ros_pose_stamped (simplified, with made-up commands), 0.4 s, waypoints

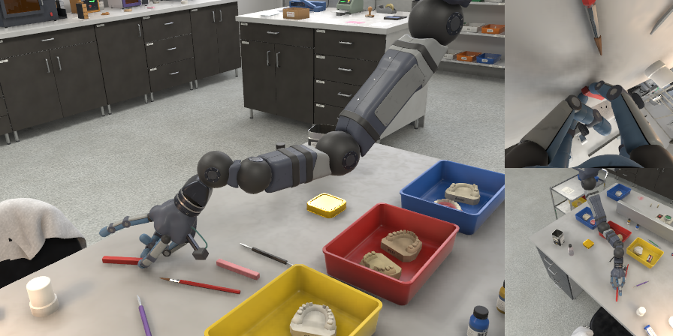R 574 -311 16, 45 -46 -77, 54 -55 64, 54, tips 0 28 101, 12 0 148, 0 98 141, -13 0 148. Camera 1025 466 600, -64 -64 -41, -69 72 -5
pose: {position: {x: 0.5744, y: -0.3108, z: 0.0161}, orientation: {x: 0.870, y: 0.355, z: 0.130, w: 0.316}}
gripper: {position: 0.0539}
thumb: {thumb_x: 0.0000, thumb_y: 0.0281, thumb_z: 0.1010}
index: {index_x: 0.0119, index_y: -0.0005, index_z: 0.1484}
middle: {middle_x: 0.0000, middle_y: 0.0980, middle_z: 0.1407}
ring: {ring_x: -0.0127, ring_y: -0.0005, ring_z: 0.1484}

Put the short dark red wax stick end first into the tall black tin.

pose: {position: {x: 0.5734, y: -0.3112, z: 0.0312}, orientation: {x: 0.870, y: 0.355, z: 0.130, w: 0.315}}
gripper: {position: 0.0543}
thumb: {thumb_x: 0.0000, thumb_y: 0.0279, thumb_z: 0.1002}
index: {index_x: 0.0066, index_y: -0.0017, index_z: 0.1459}
middle: {middle_x: 0.0000, middle_y: 0.0986, middle_z: 0.1408}
ring: {ring_x: -0.0070, ring_y: -0.0027, ring_z: 0.1459}
